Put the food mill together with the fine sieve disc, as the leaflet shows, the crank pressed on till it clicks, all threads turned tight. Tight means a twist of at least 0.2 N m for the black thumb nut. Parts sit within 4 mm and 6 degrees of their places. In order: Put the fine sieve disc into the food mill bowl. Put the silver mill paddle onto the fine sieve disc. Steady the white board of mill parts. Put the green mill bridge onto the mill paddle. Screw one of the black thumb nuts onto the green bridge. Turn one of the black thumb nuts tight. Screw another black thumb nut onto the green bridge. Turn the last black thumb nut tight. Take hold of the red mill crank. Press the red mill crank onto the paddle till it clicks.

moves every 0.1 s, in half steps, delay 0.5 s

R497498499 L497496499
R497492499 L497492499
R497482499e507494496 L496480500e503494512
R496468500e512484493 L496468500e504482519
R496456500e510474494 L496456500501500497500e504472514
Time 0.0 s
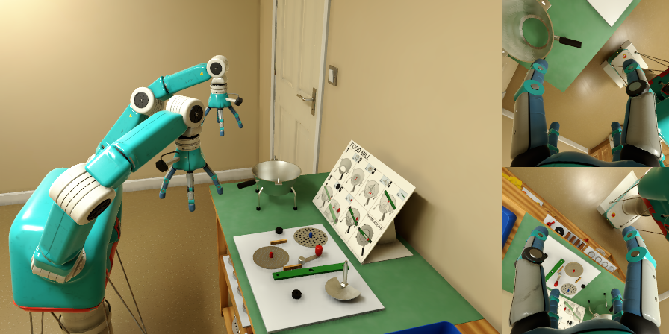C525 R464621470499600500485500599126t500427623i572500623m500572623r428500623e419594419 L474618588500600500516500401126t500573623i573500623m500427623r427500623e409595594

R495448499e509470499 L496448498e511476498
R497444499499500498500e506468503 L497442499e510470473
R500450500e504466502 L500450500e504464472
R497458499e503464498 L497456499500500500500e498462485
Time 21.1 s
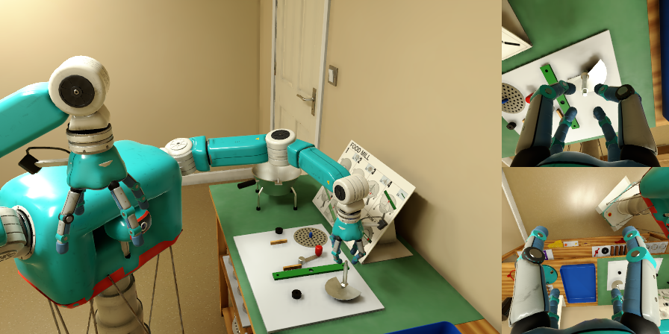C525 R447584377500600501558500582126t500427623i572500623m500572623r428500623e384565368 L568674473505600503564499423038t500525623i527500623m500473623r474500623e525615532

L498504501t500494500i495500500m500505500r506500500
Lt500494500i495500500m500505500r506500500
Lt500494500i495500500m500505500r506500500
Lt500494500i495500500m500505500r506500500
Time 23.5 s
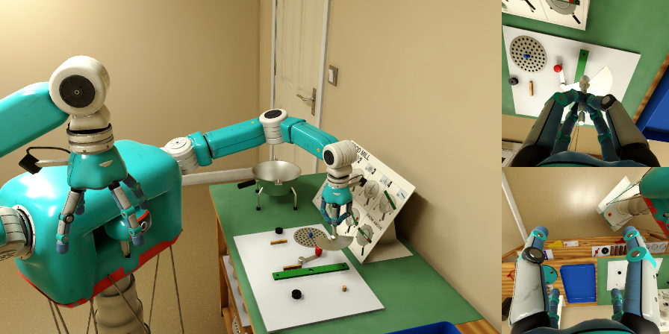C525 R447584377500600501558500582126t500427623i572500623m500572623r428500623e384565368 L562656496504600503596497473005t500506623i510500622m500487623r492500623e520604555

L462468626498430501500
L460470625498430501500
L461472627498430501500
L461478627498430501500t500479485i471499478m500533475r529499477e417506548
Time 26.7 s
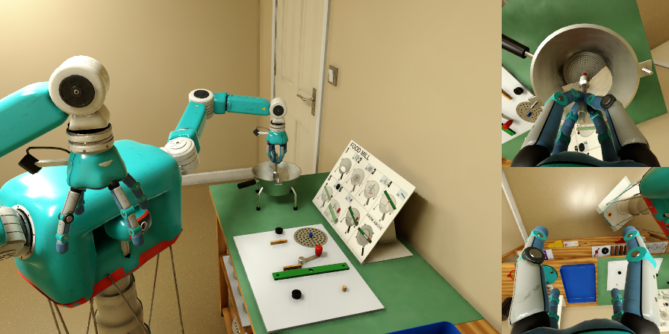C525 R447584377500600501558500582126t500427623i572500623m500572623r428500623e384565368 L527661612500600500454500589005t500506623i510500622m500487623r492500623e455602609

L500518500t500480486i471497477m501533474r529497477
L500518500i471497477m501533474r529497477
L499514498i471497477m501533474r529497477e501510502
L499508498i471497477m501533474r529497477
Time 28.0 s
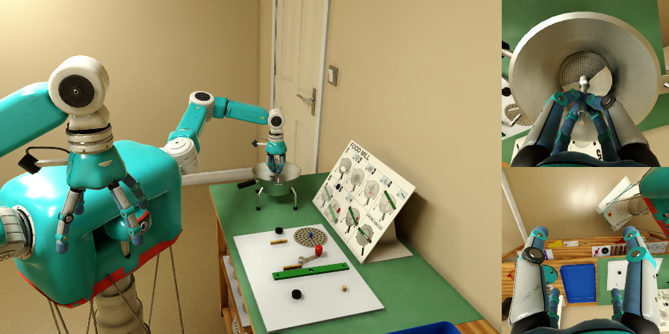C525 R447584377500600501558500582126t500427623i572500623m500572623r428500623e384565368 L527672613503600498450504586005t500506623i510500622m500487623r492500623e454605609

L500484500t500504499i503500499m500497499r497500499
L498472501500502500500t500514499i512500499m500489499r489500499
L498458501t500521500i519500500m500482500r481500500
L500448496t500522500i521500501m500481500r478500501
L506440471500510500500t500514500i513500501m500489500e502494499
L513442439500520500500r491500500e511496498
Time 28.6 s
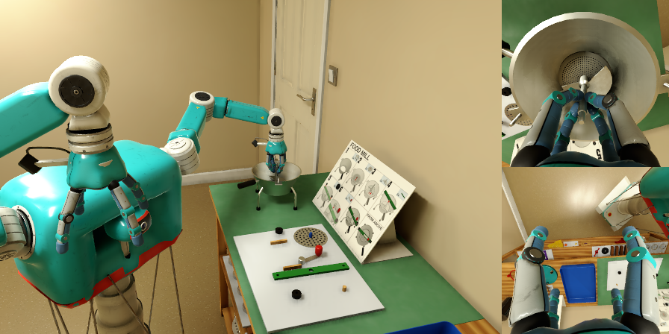C525 R447584377500600501558500582126t500427623i572500623m500572623r428500623e384565368 L527671613503600498449504586011t500509624i513500623m500484624r490500623e454605609

L522460404500524500500e527494496
L526484378501528502500e544494493
L528498370503530501500e554494489
L528504370502532499500e567496484
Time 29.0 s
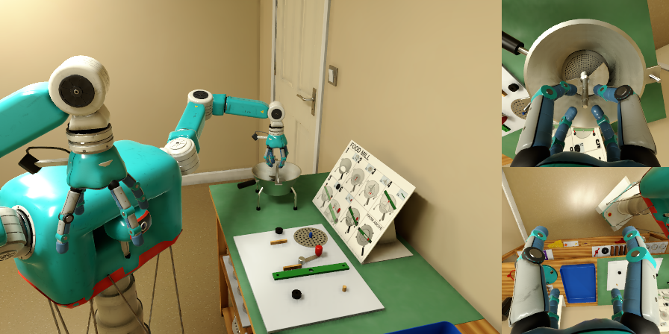C525 R447584377500600501558500582126t500427623i572500623m500572623r428500623e384565368 L527663612503600498450504586045t500528623i528500623m500470623r474500623e453603609

L527508368500534500500e576496476
L527512368500534500500
L528518370500532500500
L529520372500532500500
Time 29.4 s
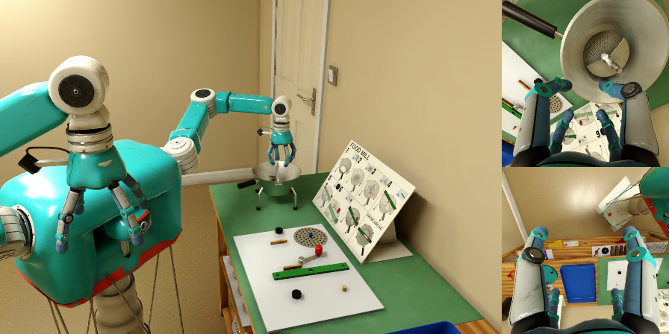C525 R447584377500600501558500582126t500427623i572500623m500572623r428500623e384565368 L532655592502600498466503594056t500535623i534500623m500465623r466500623e459602608

L528526373500532500500
L528528373500532500500
L529530374500532500500
L527534375500534500500e585506411
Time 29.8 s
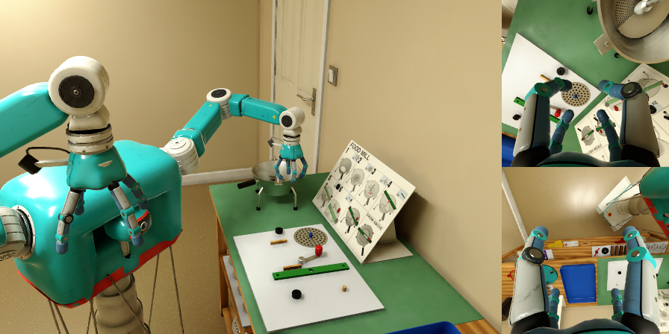C525 R447584377500600501558500582126t500427623i572500623m500572623r428500623e384565368 L538657563502600499491501600056t500535623i534500623m500465623r465500623e476600603

L524544379500534500500e579510401
L525552384502532499500
L521570402500530500500
R498496501 L517580423500530500500
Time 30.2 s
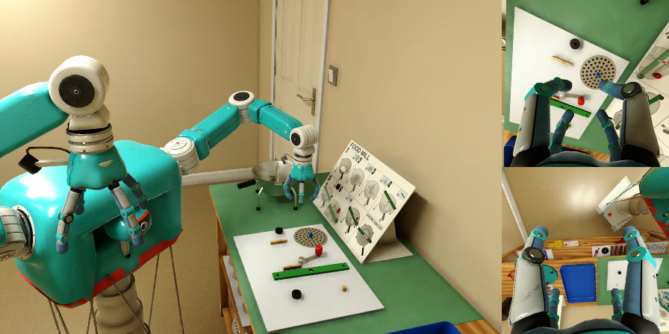C525 R447584377500600501558500582126t500427623i572500623m500572623r428500623e384565368 L544663534501600499516501599056t500535623i534500623m500465623r465500623e497600590

L508574454500522500500
L504558479499510498500
L501534495
L498514501
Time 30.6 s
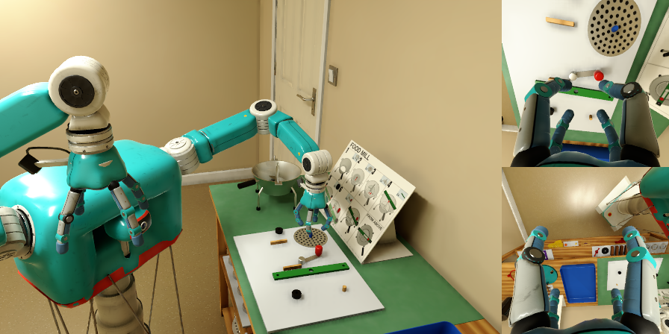C525 R447584377500600501558500582126t500427623i572500623m500572623r428500623e384565368 L550673507500600500540500592056t500535623i534500623m500465623r465500623e515603568

L498504501
hold
hold
hold
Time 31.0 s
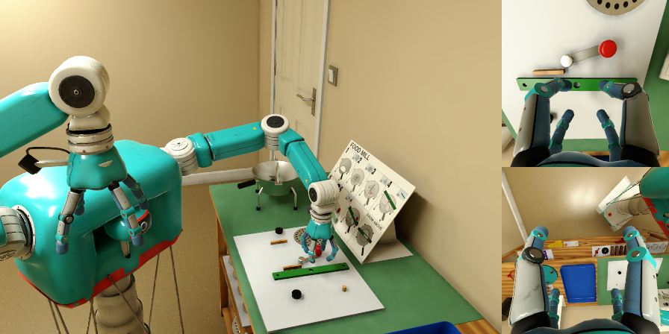C525 R447584377500600501558500582126t500427623i572500623m500572623r428500623e384565368 L553690495499600500554500584056t500535623i534500623m500465623r465500623e521611556

hold
L498508501t500499500i499500500m500501500r501500500
L498520501
L498530501
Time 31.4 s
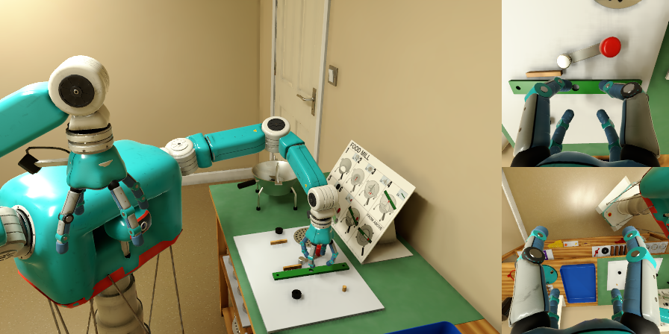C525 R447584377500600501558500582126t500427623i572500623m500572623r428500623e384565368 L553692495500600500554500584056t500535623i534500623m500465623r465500623e522613555

L500534500
L498532501
L498524501
L498514501
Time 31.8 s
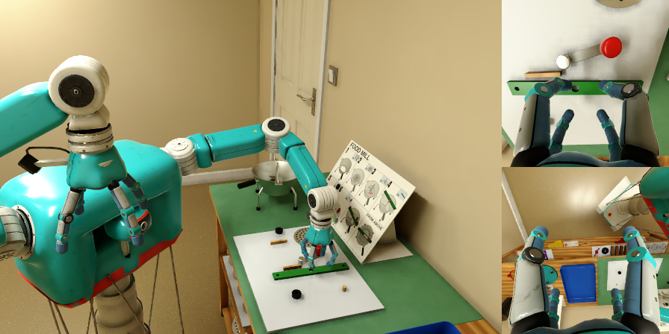C525 R447584377500600501558500582126t500427623i572500623m500572623r428500623e384565368 L553694495500600500554500584055t500534623i534500623m500465623r465500623e522613555

L498506501
hold
hold
Lt500496500i496500500m500504500r504500500
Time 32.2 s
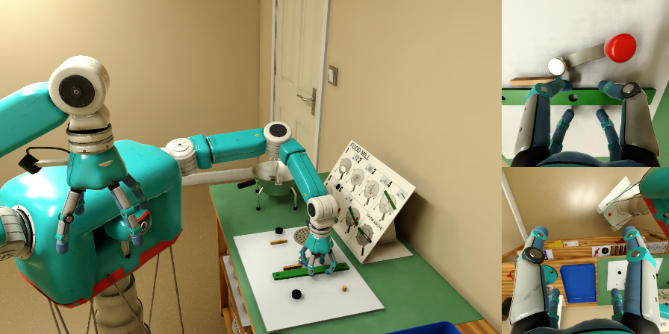C525 R447584377500600501558500582126t500427623i572500623m500572623r428500623e384565368 L553701495500600500554500584054t500534623i533500623m500466623r466500623e523617554

Lt500495500i495500500m500505500r505500500
Lt500495500
Lt500495500i495500500m500505500r505500500
Lt500495500i495500500m500505500r505500500
Lt500495500
L499504503t500501500i498500500m500500501r499500500
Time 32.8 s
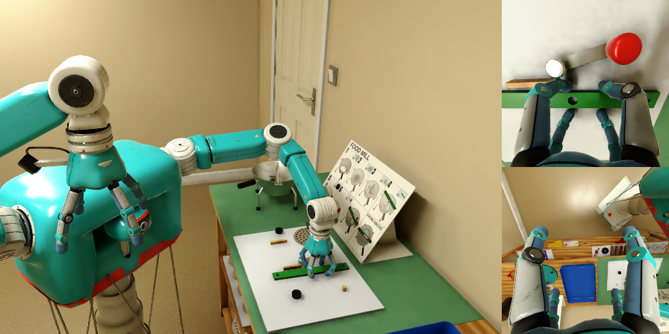C525 R447584377500600501558500582126t500427623i572500623m500572623r428500623e384565368 L553702495500600500554500584053t500533623i533500623m500466623r467500623e523618554

Lt500494497i491500497m500509497r509500497
Lt500487495i482500493m500518493r518500493
Lt500482492i476500489m500525489r525500489
L499502503
hold
Lm500522490
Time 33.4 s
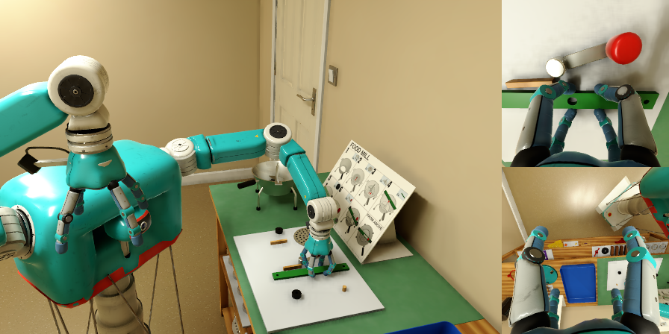C525 R447584377500600501558500582126t500427623i572500623m500572623r428500623e384565368 L553702495500600500554500584042t500527623i528500623m500472623r471500623e523618554

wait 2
L498488501
L498470501
L500438500
L496414505e489458518
L493392523500488500500e481448534
L491384547500476500500e469446555
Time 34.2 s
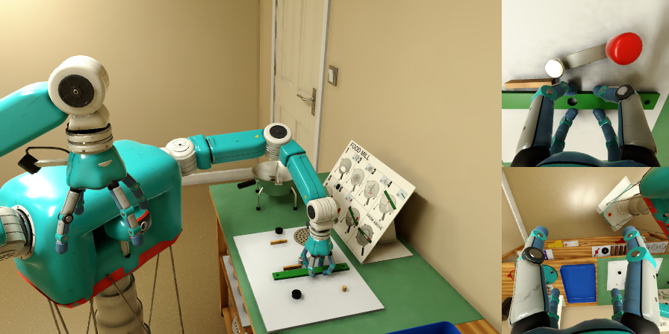C525 R447584377500600501558500582126t500427623i572500623m500572623r428500623e384565368 L553703495500600500554500584036t500524622i525500622m500474622r474500622e523618554

L485396578500464500500e457452576
L479416603500458500500
L475434616500460500500
L474444622501464502500
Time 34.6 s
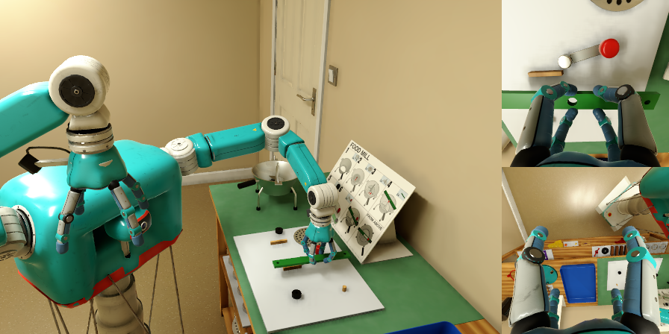C525 R447584377500600501558500582126t500427623i572500623m500572623r428500623e384565368 L553688496500600500553500585036t500524622i525500622m500474622r474500622e521612556

L473450625501466502500
L474456626501464502500
L475460628500462500500
L473464629500460500500
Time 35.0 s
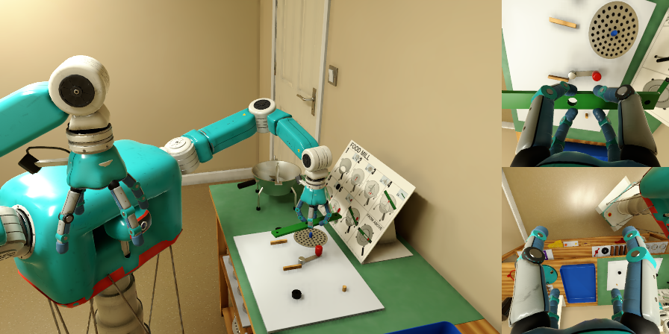C525 R447584377500600501557500582126t500427623i572500623m500572623r428500623e384565368 L549667515501600500528500596036t500524622i525500622m500474622r474500622e512602572

L473470629501458502500e416510551
L474474631501456502500
L474480631500458500500
L474486633500460500500
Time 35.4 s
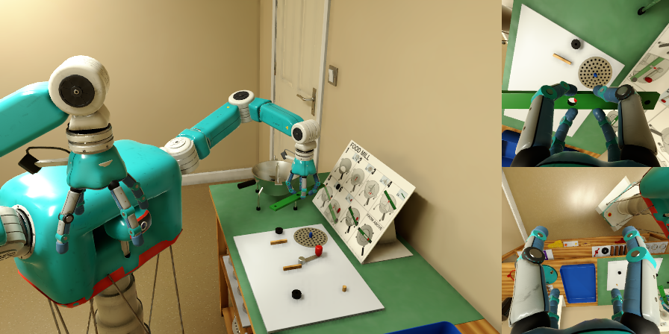C525 R447584377500600501558500582126t500427623i572500623m500572623r428500623e384565368 L544657542500600500500500600036t500524622i525500622m500474622r474500622e494599592

L473490632501462502500e439508519
L473494632501462502500e450508513
L475500628502466499500e461504509
L476506618502470499500e471502505
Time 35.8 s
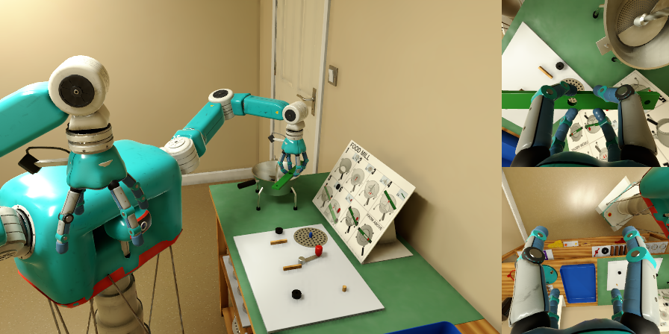C525 R447584377500600501558500582126t500427623i572500623m500572623r428500623e384565368 L538651571500600500468500595036t500524622i525500622m500474622r474500622e475601603

L484518584502476499500e484504505
L491528547501482502500
L496522521500490500500
L499512505
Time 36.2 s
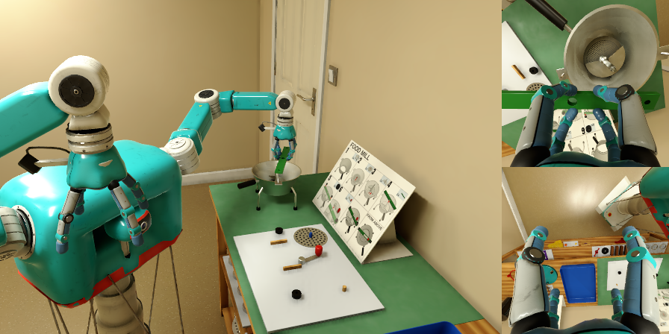C525 R447584377500600501558500582126t500427623i572500623m500572623r428500623e384565368 L532650601500600500442500581036t500524622i525500622m500474622r474500622e461602608

L499504498
hold
L500498500
hold
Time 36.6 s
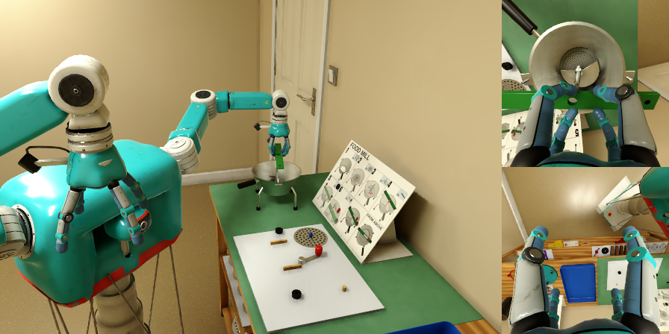C525 R447584377500600501558500582126t500427623i572500623m500572623r428500623e384565368 L529655617499600500429499570036t500524622i525500622m500474622r474500622e457603609

hold
L496506500501498495500
L493516500501496490500
L490520499500498493500
L493518500500500496500
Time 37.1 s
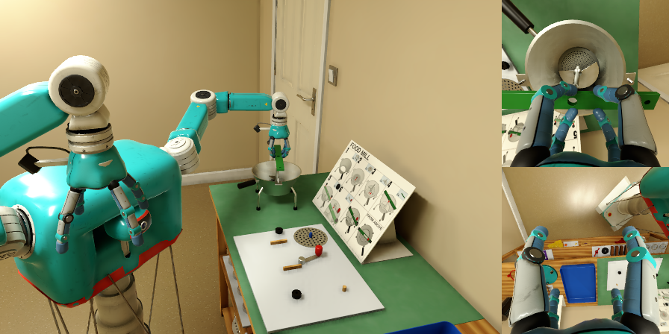C525 R447584377500600501558500582126t500427623i572500623m500572623r428500623e384565368 L529656617500600500429500570036t500524622i525500622m500474622r474500622e457603609

L497518499
L500518500
L500514500
L500510500
